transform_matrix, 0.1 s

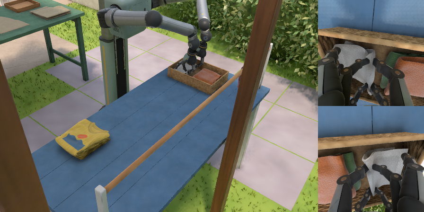R 529 49 840, -17 10 -98, -98 -1 17, 5, tips 0 -13 145, 23 78 145, 0 10 145, -23 87 141. L 528 156 838, -18 -10 -98, 98 -1 -18, 3, tips 0 11 144, 23 -78 145, 0 -9 145, -23 -78 145. Base. Camera 1421 -1524 1908, -46 65 -61, 80 60 3
right matrix: -0.012 -0.985 -0.174 0.529 -0.995 -0.005 0.098 0.049 -0.098 0.175 -0.980 0.840; gripper: 0.005; thumb: 0.000 -0.013 0.145; index: 0.023 0.078 0.145; middle: 0.000 0.010 0.145; ring: -0.023 0.087 0.141
left matrix: -0.008 0.983 -0.182 0.528 0.995 -0.010 -0.096 0.156 -0.096 -0.182 -0.979 0.838; gripper: 0.003; thumb: 0.000 0.011 0.144; index: 0.023 -0.078 0.145; middle: 0.000 -0.009 0.145; ring: -0.023 -0.078 0.145
base: 0.000 0.000 0.000

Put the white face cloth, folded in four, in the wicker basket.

right matrix: -0.010 -0.989 -0.150 0.537 -0.995 -0.005 0.099 0.049 -0.099 0.150 -0.984 0.834; gripper: 0.000; thumb: 0.000 -0.001 0.139; middle: 0.000 -0.006 0.138
left matrix: -0.014 0.988 -0.157 0.536 0.994 -0.002 -0.105 0.156 -0.104 -0.157 -0.982 0.831; gripper: 0.000; thumb: 0.000 0.000 0.139; index: 0.023 -0.078 0.144; middle: 0.000 0.007 0.138
